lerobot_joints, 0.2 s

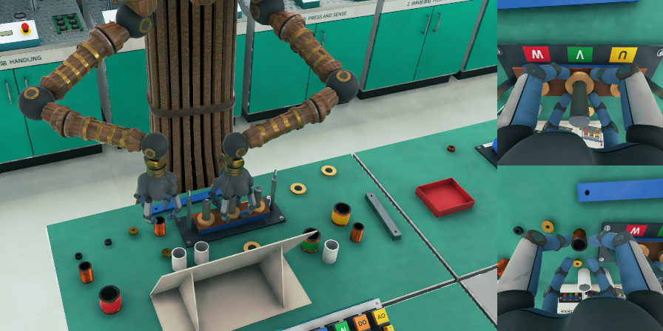R joints 60 75 -99 115 72 -88 6, 596 -273 99, 0 0 -100, 63 77 0, 52, tips 0 -36 179, 36 0 178, 0 36 179, -35 0 179. L joints 22 80 -105 100 -103 77 -138, 608 -27 65, 0 0 -100, -77 63 0, 61, tips 0 40 179, 40 1 178, 0 -40 179, -39 0 178. Torso joints 336. Base. Camera 1941 -467 1478, -71 26 -65, 30 95 6
{"right_j1.pos": 60.1, "right_j2.pos": 74.7, "right_j3.pos": -99.2, "right_j4.pos": 115.0, "right_j5.pos": 72.0, "right_j6.pos": -88.3, "right_j7.pos": 5.7, "right_grip.pos": 27, "right_thumb_x.pos": 0.0, "right_thumb_y.pos": -36.4, "right_thumb_z.pos": 178.7, "right_index_x.pos": 35.5, "right_index_y.pos": 0.0, "right_index_z.pos": 178.3, "right_middle_x.pos": 0.1, "right_middle_y.pos": 35.6, "right_middle_z.pos": 178.8, "right_ring_x.pos": -35.5, "right_ring_y.pos": 0.1, "right_ring_z.pos": 178.9, "left_j1.pos": 21.6, "left_j2.pos": 80.3, "left_j3.pos": -104.7, "left_j4.pos": 100.3, "left_j5.pos": -102.6, "left_j6.pos": 77.3, "left_j7.pos": -137.9, "left_grip.pos": 31, "left_thumb_x.pos": 0.0, "left_thumb_y.pos": 40.1, "left_thumb_z.pos": 178.6, "left_index_x.pos": 40.4, "left_index_y.pos": 0.7, "left_index_z.pos": 178.4, "left_middle_x.pos": 0.1, "left_middle_y.pos": -40.4, "left_middle_z.pos": 178.7, "left_ring_x.pos": -39.2, "left_ring_y.pos": 0.3, "left_ring_z.pos": 178.4, "t1.pos": 336.0, "forward.pos": 0.0, "left.pos": 0.0, "turn_left.pos": 0.0}

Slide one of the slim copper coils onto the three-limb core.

{"right_j1.pos": 60.1, "right_j2.pos": 74.7, "right_j3.pos": -99.2, "right_j4.pos": 115.0, "right_j5.pos": 72.0, "right_j6.pos": -88.3, "right_j7.pos": 5.7, "right_grip.pos": 27, "right_thumb_x.pos": 0.0, "right_thumb_y.pos": -35.6, "right_thumb_z.pos": 178.3, "right_index_x.pos": 35.9, "right_index_y.pos": 0.0, "right_index_z.pos": 178.5, "right_middle_x.pos": 0.0, "right_middle_y.pos": 35.8, "right_middle_z.pos": 178.6, "right_ring_x.pos": -35.9, "right_ring_y.pos": 0.1, "right_ring_z.pos": 179.2, "left_j1.pos": 21.7, "left_j2.pos": 80.4, "left_j3.pos": -104.7, "left_j4.pos": 100.3, "left_j5.pos": -102.5, "left_j6.pos": 77.3, "left_j7.pos": -137.9, "left_grip.pos": 37, "left_thumb_x.pos": 0.0, "left_thumb_y.pos": 45.5, "left_thumb_z.pos": 178.6, "left_index_x.pos": 45.2, "left_index_y.pos": 0.7, "left_index_z.pos": 178.4, "left_middle_x.pos": 0.0, "left_middle_y.pos": -45.4, "left_middle_z.pos": 178.6, "left_ring_x.pos": -45.1, "left_ring_y.pos": 0.3, "left_ring_z.pos": 178.4, "t1.pos": 336.0, "forward.pos": 0.0, "left.pos": 0.0, "turn_left.pos": 0.0}
